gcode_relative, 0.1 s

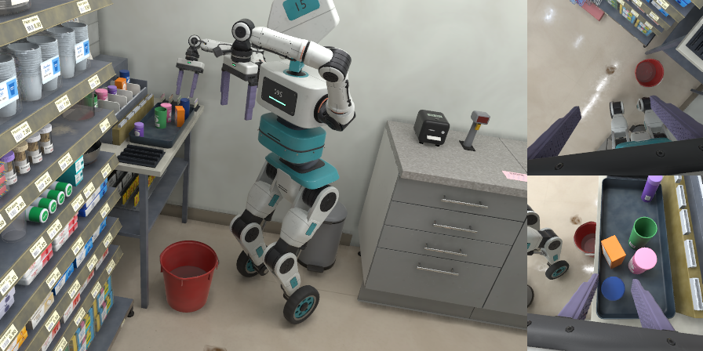R 180 -643 136, 35 27 -90, 61 -79 0, 61. L 427 107 381, 0 0 -100, 0 -100 0, 128. Base. Camera 1307 1252 952, -59 -64 -49, -78 62 12

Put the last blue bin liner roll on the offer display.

T1 G91 G1 X-0.4 Y0.7 Z-0.6
